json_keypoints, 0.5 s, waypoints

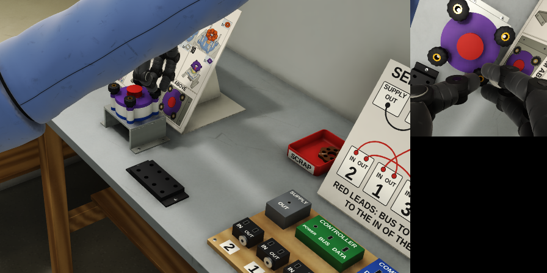R 644 -59 133, 0 0 -100, 95 32 0, 0, tips 0 -10 173, 15 12 177, -15 14 177. Camera -159 -977 832, 60 57 -56, 71 -70 5
{"arm": {"points": [644.1, -59.1, 252.8, 634.8, -61.9, 132.8, 654.0, -55.5, 132.8], "thumb": [0.0, -9.5, 173.5], "index": [15.2, 12.4, 176.9], "middle": [-15.2, 14.0, 177.4]}}

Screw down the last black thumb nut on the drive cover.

{"arm": {"points": [644.2, -62.2, 252.8, 637.5, -78.8, 132.7, 651.4, -44.2, 132.9], "thumb": [0.0, -20.4, 176.9], "index": [15.2, 19.4, 177.9], "middle": [-15.2, 18.6, 178.4]}}
